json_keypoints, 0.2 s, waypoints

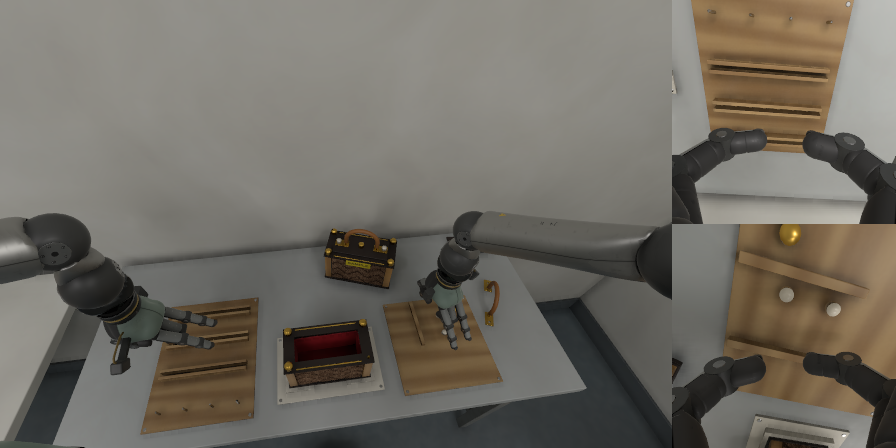R 530 -214 67, 0 0 -100, -84 -54 0, 26, tips 0 -22 129, 23 102 130, 0 21 131, -23 103 129. L 335 383 202, 0 0 -100, -22 98 0, 25, tips 0 23 129, 23 -102 129, 0 -20 130, -23 -102 129. Base. Camera 133 9 828, 66 6 -75, 9 -100 0
{"right": {"points": [530.6, -214.0, 187.5, 549.4, -202.0, 67.3, 510.7, -226.6, 67.6], "thumb": [0.0, -22.3, 128.8], "index": [23.0, 101.5, 130.2], "middle": [0.0, 21.2, 130.6], "ring": [-23.0, 102.8, 128.8]}, "left": {"points": [335.2, 383.5, 322.5, 330.2, 405.3, 202.5, 340.0, 361.6, 202.5], "thumb": [0.0, 22.7, 129.0], "index": [23.0, -102.2, 128.9], "middle": [0.0, -19.8, 130.1], "ring": [-23.0, -102.5, 129.3]}, "base": [0.0, 0.0, 0.000]}

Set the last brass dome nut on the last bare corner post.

{"right": {"points": [553.6, -252.0, 167.5, 573.2, -241.1, 47.4, 534.0, -263.5, 47.5], "thumb": [0.0, -22.9, 129.0], "index": [23.0, 102.4, 129.7], "middle": [0.0, 20.4, 130.4], "ring": [-23.0, 102.1, 129.0]}, "left": {"points": [335.3, 383.2, 322.6, 330.3, 405.4, 202.6, 340.2, 360.9, 202.6], "thumb": [0.0, 22.8, 129.1], "index": [23.0, -102.3, 128.8], "middle": [0.0, -20.6, 130.3], "ring": [-23.0, -102.5, 129.5]}, "base": [0.1, 0.1, 0.000]}
